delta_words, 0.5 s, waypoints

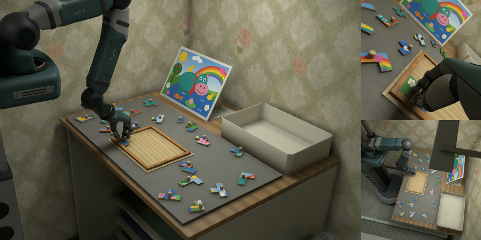R -213 810 1431, 0 100 3, 78 -2 62, 4, tips 15 38 125, 21 57 125, 4 56 125. Camera 850, 1 45 89, 100 -2 0

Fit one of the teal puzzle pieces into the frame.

R right 6 up 13 away 3 tipaway 0 open 24t500488500i500511500m500512500
